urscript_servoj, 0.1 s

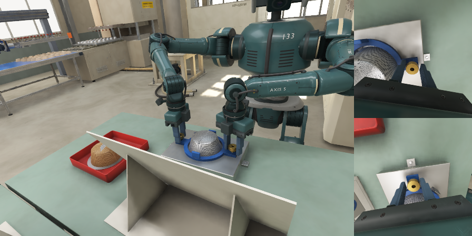R joints 107 44 -121 96 -79 69 132, 486 -239 59, 0 1 -100, -100 -7 0, 37. L joints 84 6 -90 75 85 -87 -132, 484 -34 58, 0 -1 -100, 36 93 -1, 37. Torso joints 393. Base. Camera 1037 129 478, -74 -50 -45, -51 85 -11
servoj([1.8695, 0.7725, -2.1204, 1.6783, -1.3788, 1.2108, 2.3095]) # right
rq_move(170) # right
servoj([1.4740, 0.1015, -1.5729, 1.3078, 1.4841, -1.5261, -2.3005]) # left
rq_move(169) # left
set_torso([0.393])
set_base([0.000, 0.000, 0.0000])

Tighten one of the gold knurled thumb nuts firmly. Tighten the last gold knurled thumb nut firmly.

servoj([1.8641, 0.7803, -2.1081, 1.6801, -1.3814, 1.2147, 1.8361]) # right
servoj([1.4758, 0.1026, -1.5721, 1.3124, 1.4813, -1.5272, -1.8171]) # left
set_base([0.000, 0.000, -0.0001])
